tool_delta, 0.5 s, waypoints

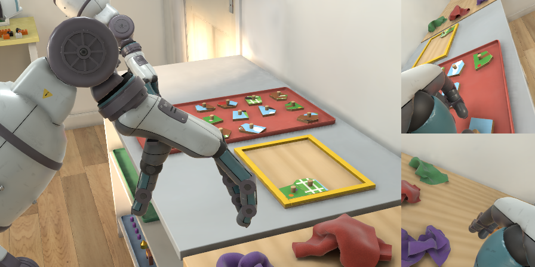R -30 391 636, 0 100 0, 99 0 -12, 119, tips 21 -14 152, 30 130 154, 6 130 155. L -197 608 1586, 4 100 -2, -66 4 75, 9, tips 24 -37 133, 26 -79 135, 9 -54 93. Base. Camera 654, -2 41 91, 100 4 0

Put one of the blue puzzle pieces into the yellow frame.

R500500500500500500500 L501502536498501500500t500500500i500500500m500500500
